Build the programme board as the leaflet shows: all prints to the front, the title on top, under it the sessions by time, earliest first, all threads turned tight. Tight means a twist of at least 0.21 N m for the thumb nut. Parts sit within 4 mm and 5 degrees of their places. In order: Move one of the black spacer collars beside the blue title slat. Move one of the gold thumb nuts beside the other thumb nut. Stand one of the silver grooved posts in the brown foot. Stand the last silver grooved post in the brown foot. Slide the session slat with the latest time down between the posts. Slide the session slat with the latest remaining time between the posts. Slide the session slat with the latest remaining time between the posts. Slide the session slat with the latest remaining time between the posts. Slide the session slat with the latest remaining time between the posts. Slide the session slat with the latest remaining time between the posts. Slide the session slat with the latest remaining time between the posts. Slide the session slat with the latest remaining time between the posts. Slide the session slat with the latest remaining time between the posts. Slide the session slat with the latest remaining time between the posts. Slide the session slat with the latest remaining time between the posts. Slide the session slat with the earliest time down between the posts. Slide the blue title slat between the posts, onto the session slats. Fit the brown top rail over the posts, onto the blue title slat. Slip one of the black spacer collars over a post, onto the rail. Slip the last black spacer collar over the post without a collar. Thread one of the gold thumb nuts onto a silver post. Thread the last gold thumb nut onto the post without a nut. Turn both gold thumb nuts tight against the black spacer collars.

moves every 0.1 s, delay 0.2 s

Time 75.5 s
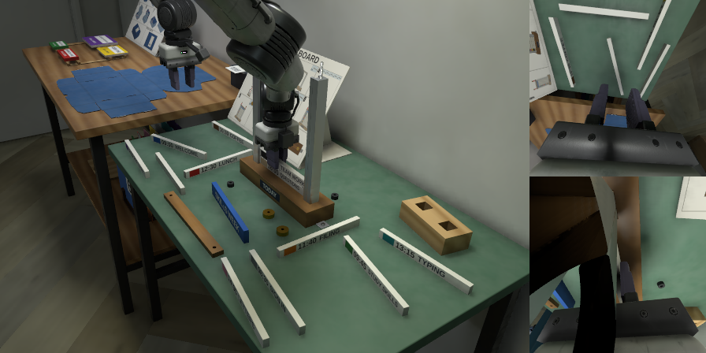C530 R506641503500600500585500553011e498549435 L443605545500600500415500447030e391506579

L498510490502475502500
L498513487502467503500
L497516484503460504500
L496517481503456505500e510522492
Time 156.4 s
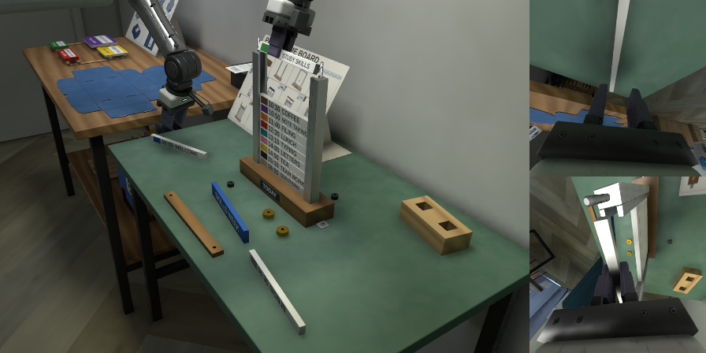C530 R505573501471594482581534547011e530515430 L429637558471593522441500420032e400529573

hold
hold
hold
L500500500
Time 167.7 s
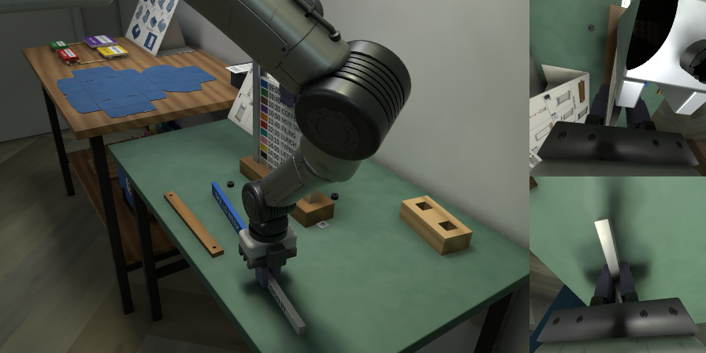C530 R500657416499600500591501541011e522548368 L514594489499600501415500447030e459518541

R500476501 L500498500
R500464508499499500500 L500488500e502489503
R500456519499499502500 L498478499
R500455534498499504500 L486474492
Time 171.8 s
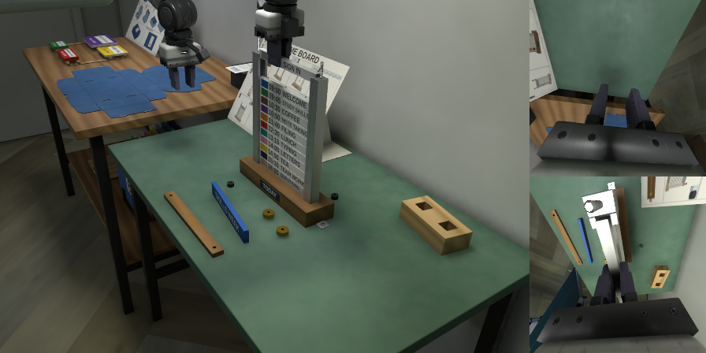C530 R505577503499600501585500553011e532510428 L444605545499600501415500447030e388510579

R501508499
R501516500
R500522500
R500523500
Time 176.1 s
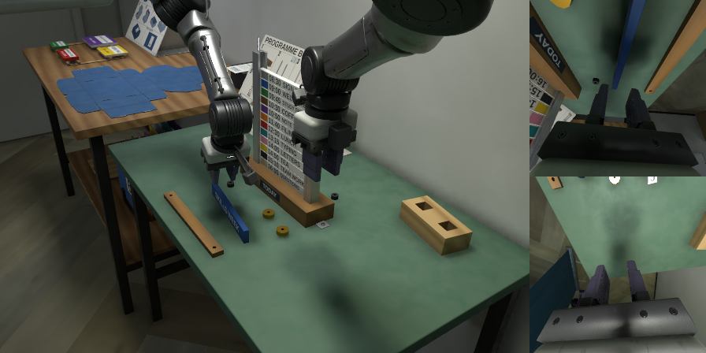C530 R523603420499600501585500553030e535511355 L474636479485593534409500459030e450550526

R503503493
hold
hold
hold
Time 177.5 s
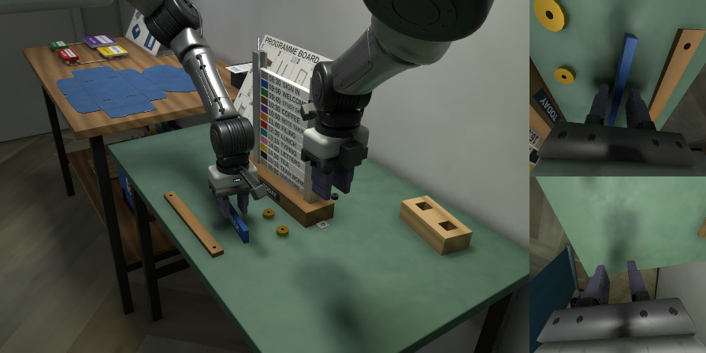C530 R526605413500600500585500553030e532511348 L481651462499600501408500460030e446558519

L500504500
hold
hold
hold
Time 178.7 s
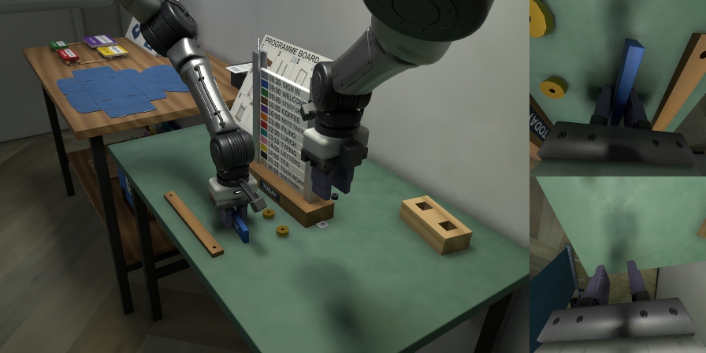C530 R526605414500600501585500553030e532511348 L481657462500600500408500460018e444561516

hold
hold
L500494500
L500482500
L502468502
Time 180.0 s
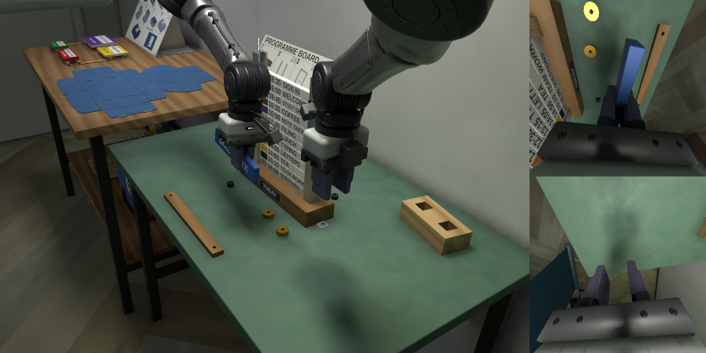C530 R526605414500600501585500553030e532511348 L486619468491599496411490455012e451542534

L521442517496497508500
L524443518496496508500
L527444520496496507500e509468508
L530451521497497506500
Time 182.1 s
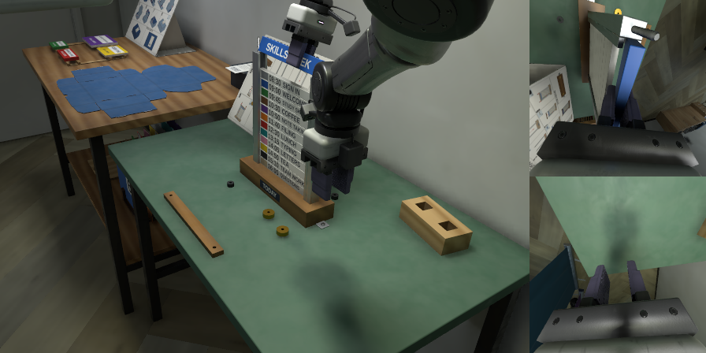C530 R526605413500600500585500553030e532511348 L515574488470594483422466448012e460518540

L499503502508501484500
L498504501510500482500e493490514
L497506500509500483500
L498505499506501488500
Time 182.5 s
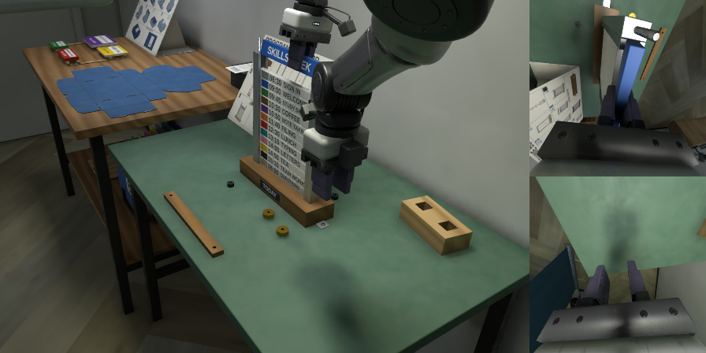C530 R526605413500600501585500553030e532511348 L515576489486599492417484447012e459517542

hold
L500500500501500499500
hold
hold
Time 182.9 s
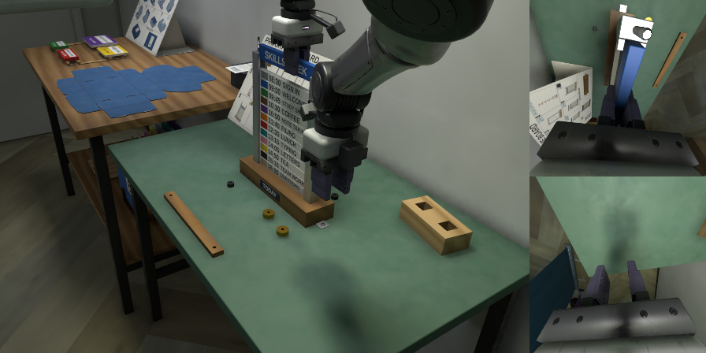C530 R526605413500600501585500553030e532511348 L514578488500600500415499447012e457515545

hold
L500504500
L500508501501500500500
L500510500
L500510500
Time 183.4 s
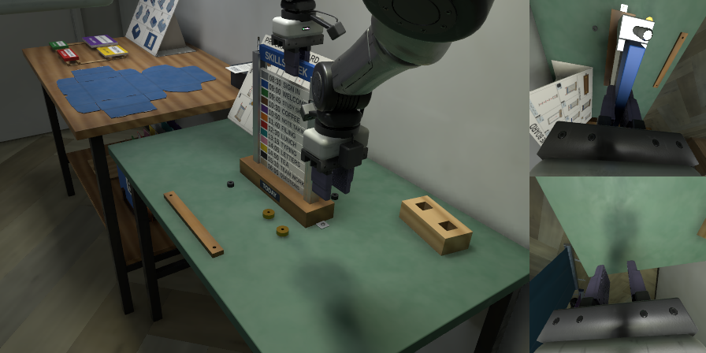C530 R526605414500600501585500553030e532511348 L514579489500600500415500447012e457515545

L500509500
L499508500
L500505500
hold
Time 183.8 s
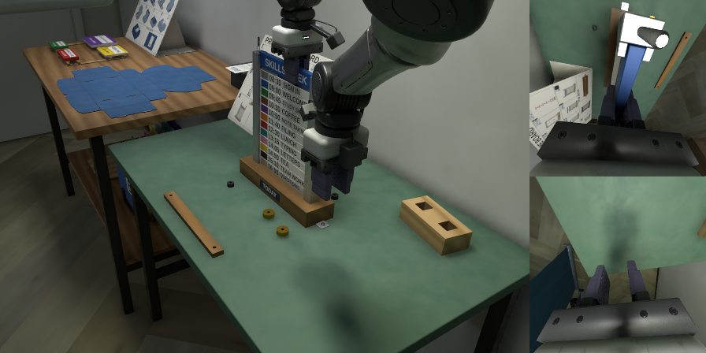C530 R526605414500600500585500553030e532511348 L514583489500600501415500447012e457518544

hold
hold
R491506505498500499518 L500501500501500500540
R480512511496500497500 L500500500501500500540
R467520519494500496500 L499500501500500500540
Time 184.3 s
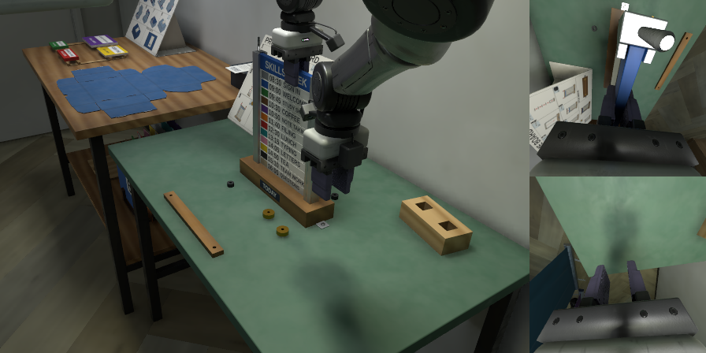C530 R526605414500600500585500553030e532512349 L514583489500600500415500447012e457518544

R459525524493500496500e509530546 L499501501500499500540
R453528527493500496500 L499500501500500500540
R452529527492500495500 L500500500500500500540
R452530526492500495500 L500500500500500500540
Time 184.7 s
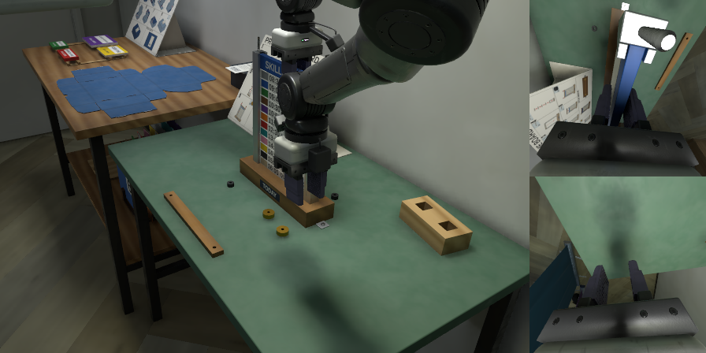C530 R514613420504600493585500553039e535520361 L514584489500600501415500447026e457518544

R452529527492500495500 L500498500500500500536
R452529527492500495500 L500489500
R452528528492500495500e472540558 L499478499
R455527526493500495500e469535553 L494469497
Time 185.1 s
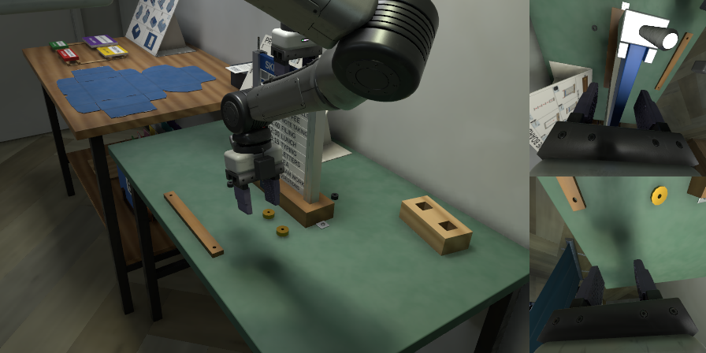C530 R493625431512598481585500553048e531538384 L514583489500600501415500447062e457518544

R459524523493500496500 L487467492
R468519517495500497500 L470475484501500501500
R478512512497500498500 L455486481502500502500e495493508
R490506505 L455488501505500503500e490490514
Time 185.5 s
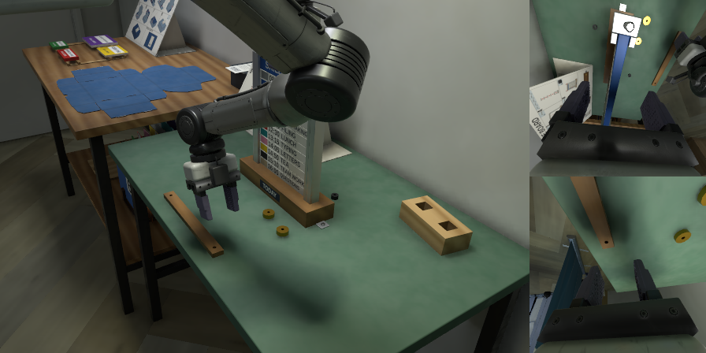C530 R474637442519594471585500553048e518554406 L512572487500600501415501447080e457512546

L462486529508500505500e482483524
R501500501500500500500 L471486550511500507500e478479527
L478486557512500508500
L481486560512500509500
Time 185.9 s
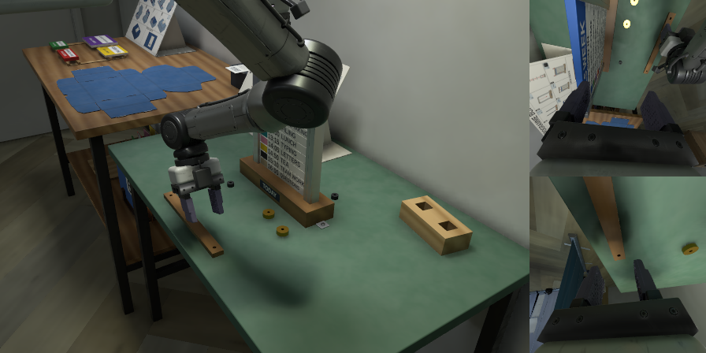C530 R468640445521592468585500553048e512558412 L494566488496600508415501447080e452508553

L482486560512500508500
L483486557512500507500
L485488551511500507500
L489491539508499506500
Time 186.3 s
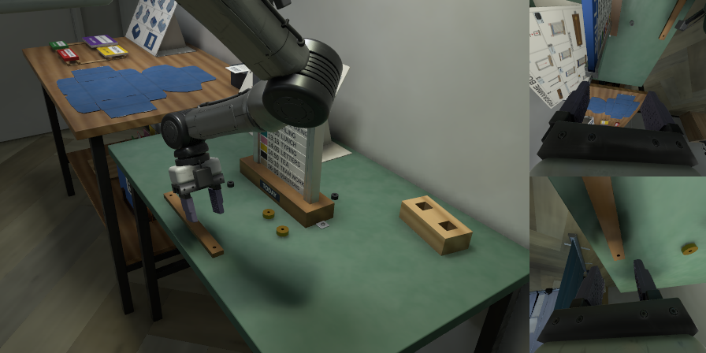C530 R468640445521592468585500553048e512558412 L485560512486596524415501447080e441499563

L493494527506499504500
L497496514
hold
L500500500
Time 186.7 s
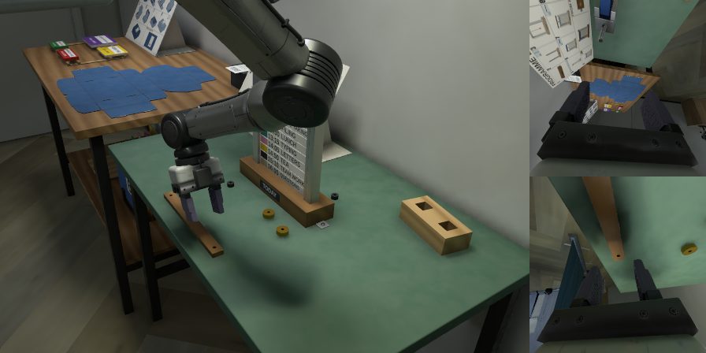C530 R468640445521592468585500553048e512558412 L480555529478591535415500447080e434495568

hold
hold
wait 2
R498507504506500504500
R495516508514500508500
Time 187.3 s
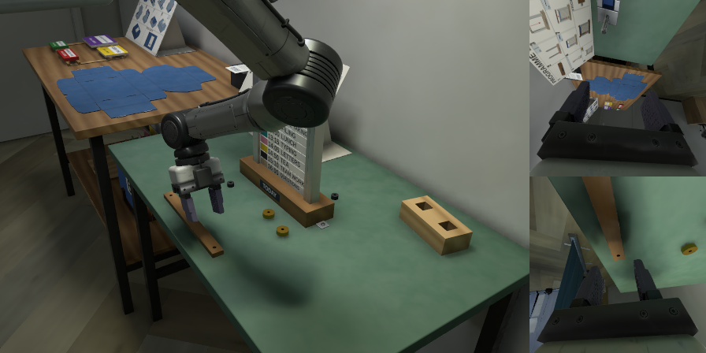C530 R468640445521592468585500553048e512558412 L480555530477590536415500447080e433494569

R493527511521500513500
R492533513524500515500
R494531510517500511500
R497525505508500505500
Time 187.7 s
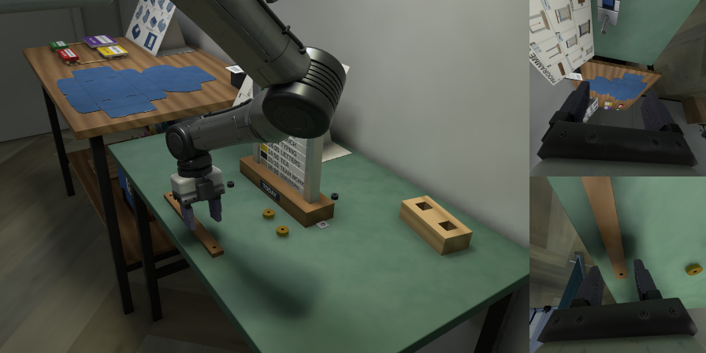C530 R466648449507599488585500553048e512560406 L480555530477590536415500447080e433494569

R499514502503500501500
R500505500
hold
hold
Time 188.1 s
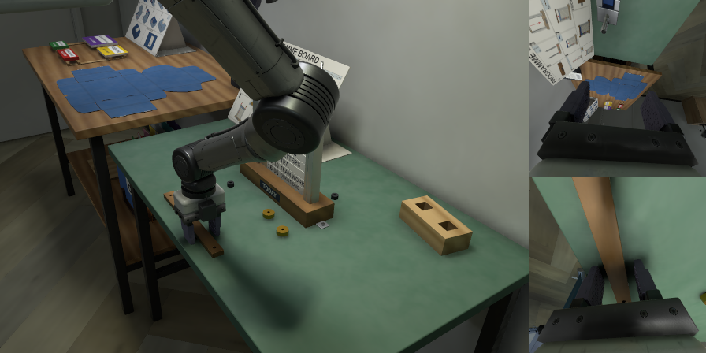C530 R465657451500600500585500553048e509563401 L480555530477590536416500447080e433494569

R500500500500500500460
R500500500500500500460
R500500500500500500460
R500500500500500500460
R500500500500500500463
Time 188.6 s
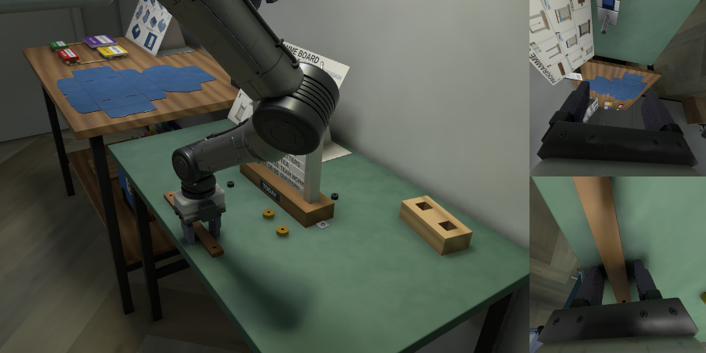C530 R465657451500600500585500553046e509563401 L480555530477590536415500447080e433494569

hold
hold
hold
R500498500e503498503
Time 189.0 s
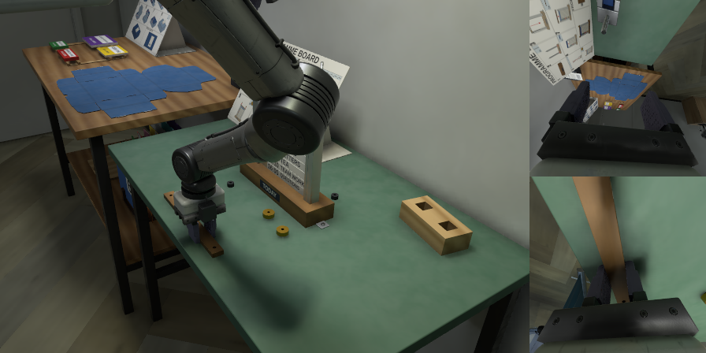C530 R465657451500600500585500553025e509563401 L480555530477590536415500447080e433494569

R500487500 Le501496500
R502474502
R510459506
R517450510
R524444514e528467503
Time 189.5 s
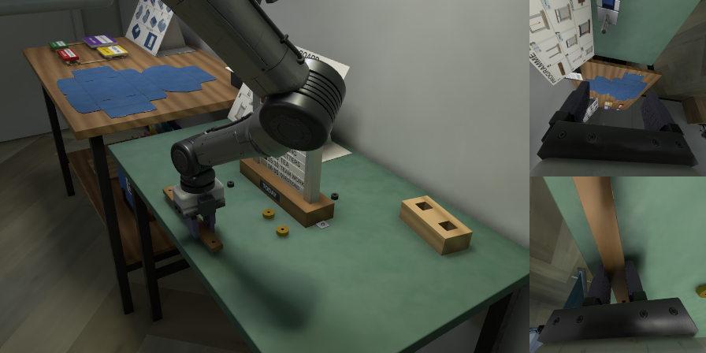C530 R465652451500600500585500553025e512561401 L480555530477590536415500447080e434493569

R528443517499500500500
R530443518
R530443519
R530443518
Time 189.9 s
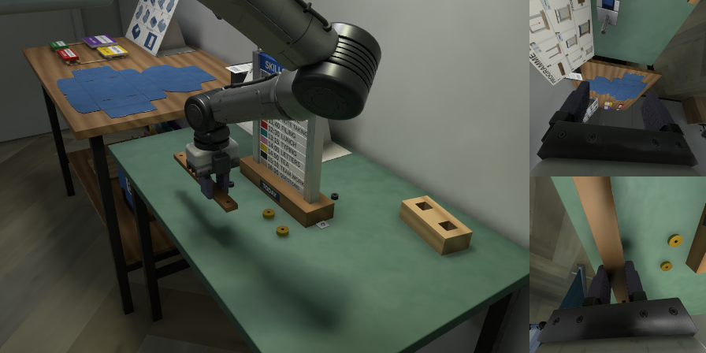C530 R474629456500600500585500553025e524548401 L480555530478590536415500447080e434493569

R530442518499500500500e520460505
R530442518e518458506
R530442519499500499500
R530443518
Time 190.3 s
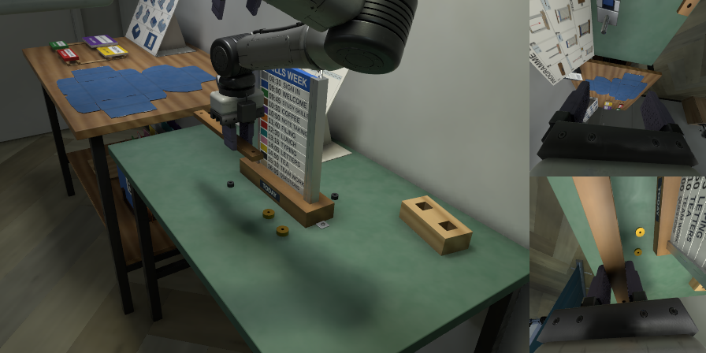C530 R488602465501600499585500553025e535528403 L480555530477590536415500447080e434493569

R529444518
R528446517
R526450516
R520461512499500500500
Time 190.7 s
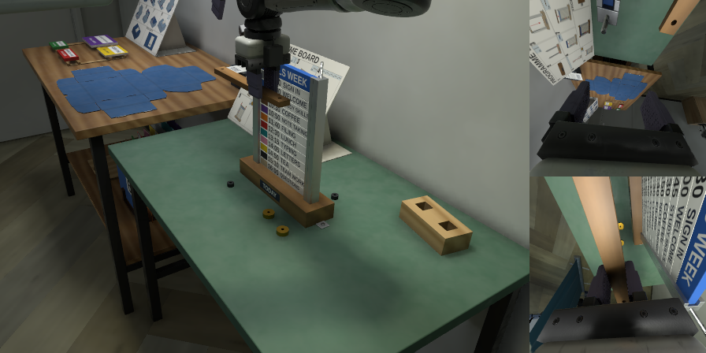C530 R499580472501600498585500553025e539516404 L480555530477590536415500447080e434493569

R513474508
R506488504e501489503
hold
R501500500
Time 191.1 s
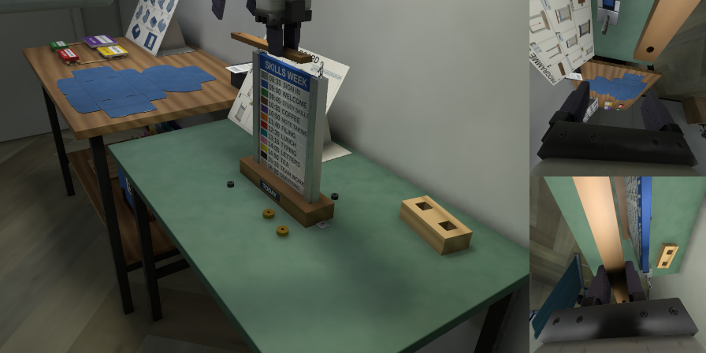C530 R507563477501600497585500553025e541506405 L480555530477590536415500447080e434493569

R500500500
hold
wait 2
R506501504
R513502508
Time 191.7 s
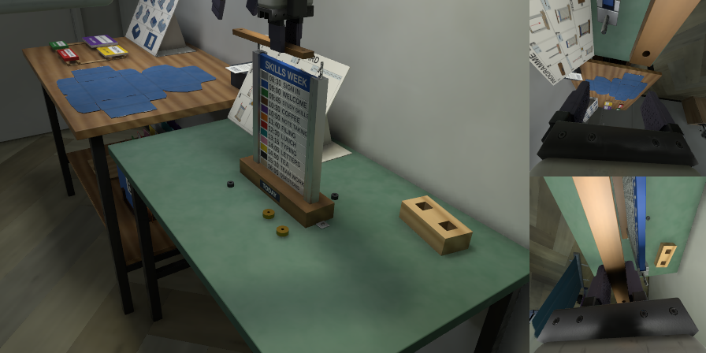C530 R508563477501600497585500553025e541504405 L480555530477590536415500447080e434493569

R517502511
R518502512
R516502511501500499500
R513502509
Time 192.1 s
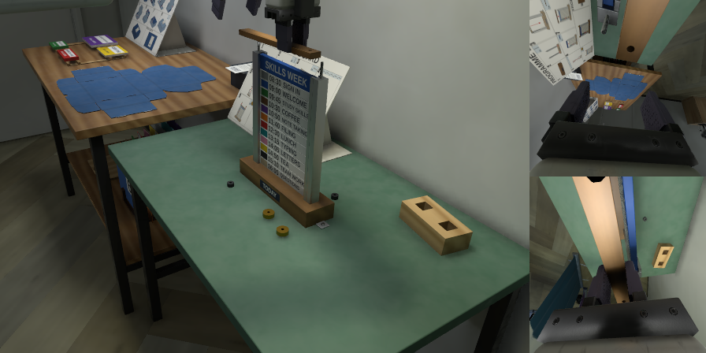C530 R512563480501600497585501553025e541505406 L480555530477590536415500447080e434493569

R508501505
hold
hold
hold
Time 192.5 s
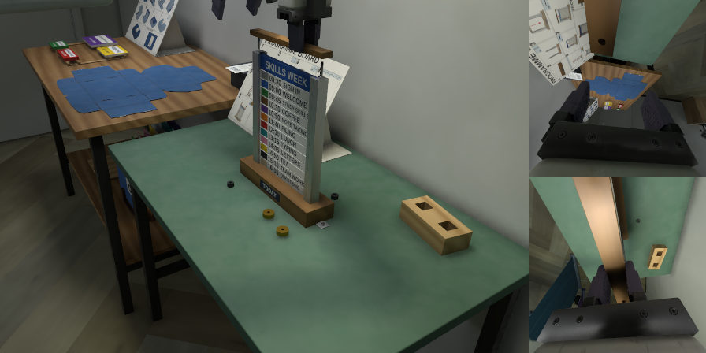C530 R518564484502600498585500553025e540505408 L480555530477590536415500447080e434493569

R500500500
R500501500499500501500
R499502500
R499503500
R500503499
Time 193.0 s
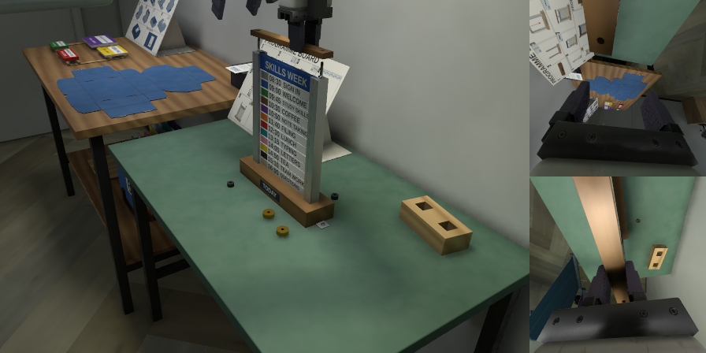C530 R518565484501600497585501553025e540505408 L480555530477590536415500447080e434493569

R500503499
R501502500
R500502500
R500502499
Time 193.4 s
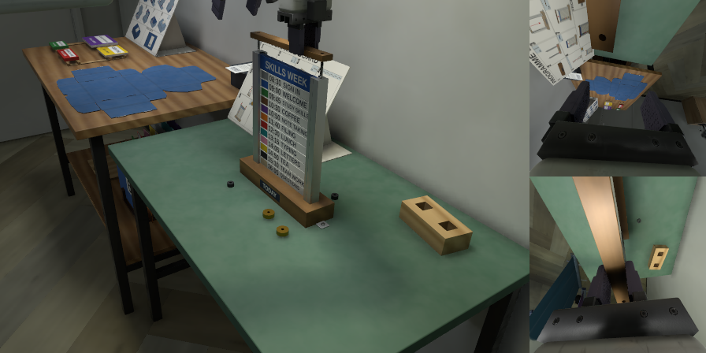C530 R517566484501600497585501553025e540506408 L480555530477590536415500447080e434493569

hold
R500502500501500500500
R500502501
R500503500501500501500
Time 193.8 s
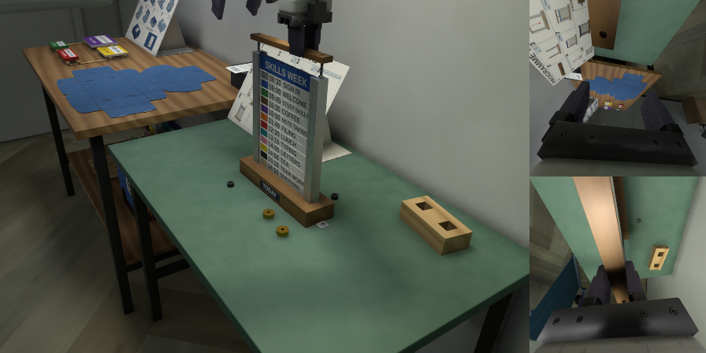C530 R518567483501600497585500553025e540507408 L480555530477590536415500447080e434493569

R500502500502500501500
hold
R500500500
hold
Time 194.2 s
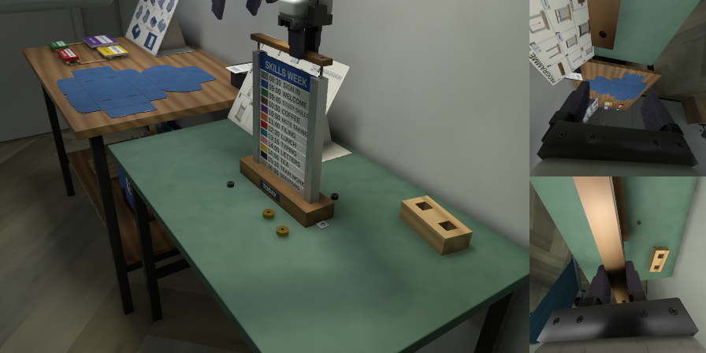C530 R518567484501600499585500553025e540507407 L480555530477590536415500447080e434493569

hold
R500505500
R500510500
R500513500
R500513500501500501500
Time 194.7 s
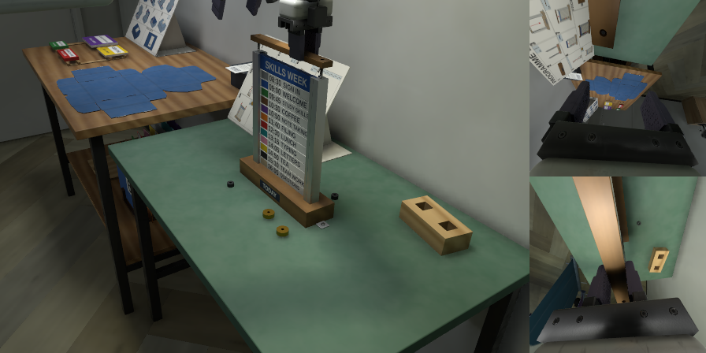C530 R518569483500600499585500553025e540508407 L480555530477590536415500447080e434493569

R500511500
R500508499
R501504500
hold
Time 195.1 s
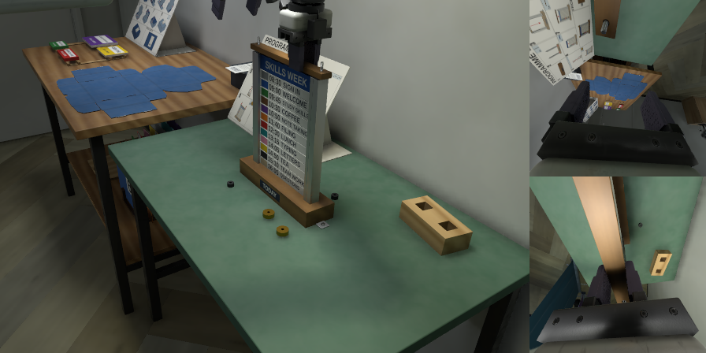C530 R518574483500600500585500553025e539511406 L480555530477590536415500447080e434493569

R500501500
hold
R500501500500500500519 L499502499500500500460
R500501500 L495510494499499499460
L491521487497497498460
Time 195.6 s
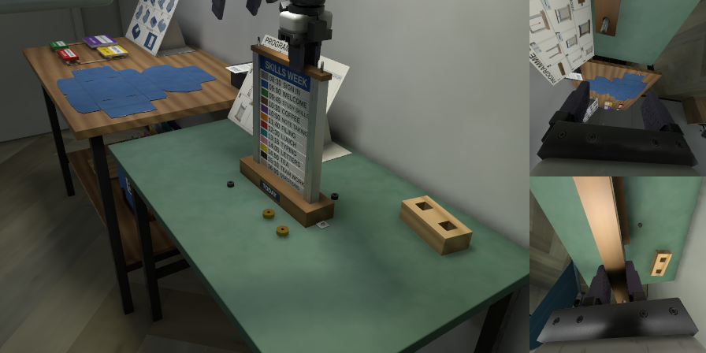C530 R518574483500600500585500553025e539512406 L480555530477590536416500447080e434493569

L486536479495495497500
L485548474493493496466
L486556473493492495500
L489559475493492494500
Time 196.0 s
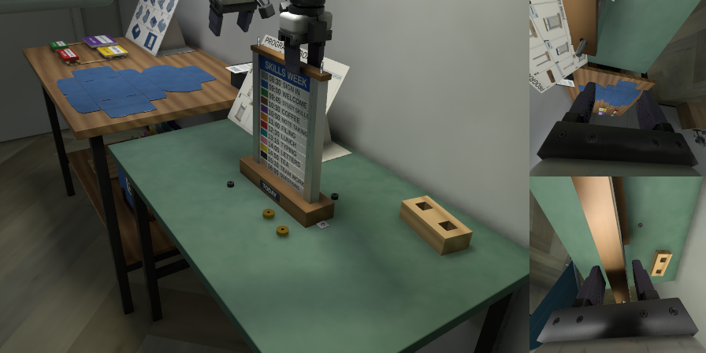C530 R518575483500600500585500553044e539512406 L476566523479593530418500442060e433499568

L494561479493492494500
R500498500 L498563483492492494500e495539491
R500489500e502491500 L502563486493492494500e495537489
R497479498 L505563488493493493500e495538486
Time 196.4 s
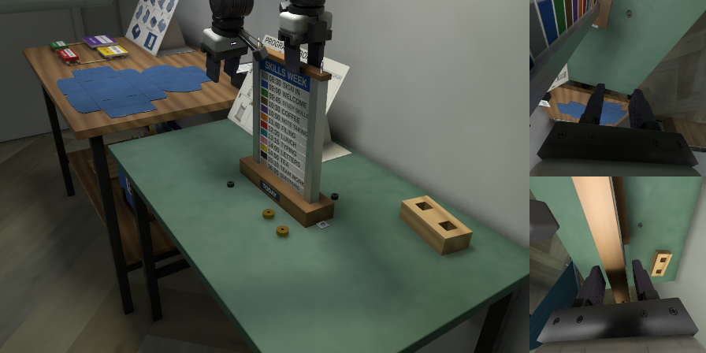C530 R518575483500600500585500553044e539512406 L472592513483597518426500433040e432517566

R482476488 L507564489494493493500e494538484
R467482476 L506564489494492493500e494538482
R469497463 L505561489494492493500
R482512454 L506555491495493493500
